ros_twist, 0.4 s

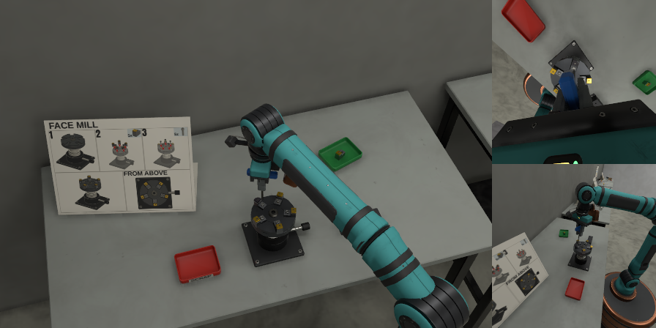R 441 383 1130, 0 -1 -100, 100 -6 0, 15. Camera -487 310 2374, 62 8 -78, 10 -99 -2

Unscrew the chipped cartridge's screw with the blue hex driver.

twist: {linear: {x: 0.000, y: -0.002, z: -0.020}, angular: {x: 0.00, y: 0.00, z: -0.15}}
gripper: {position: 0.000}
